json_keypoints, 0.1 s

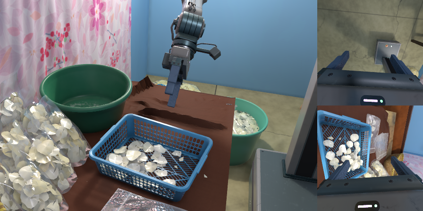R 589 -591 218, 74 -7 -67, 67 3 74, 110. L 450 378 406, 0 0 -100, 0 -100 0, 110. Camera 1411 -469 728, -82 -15 -55, -22 98 5
{"right": {"points": [500.7, -583.5, 299.0, 545.5, -593.6, 170.5, 633.1, -589.3, 266.5]}, "left": {"points": [450.7, 377.4, 526.0, 450.4, 312.5, 405.9, 450.5, 442.5, 406.0]}}

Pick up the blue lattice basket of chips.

{"right": {"points": [500.5, -584.0, 274.9, 515.1, -599.5, 140.1, 621.4, -603.9, 214.8]}, "left": {"points": [450.4, 377.6, 526.0, 450.2, 312.7, 406.0, 450.4, 442.7, 406.0]}}
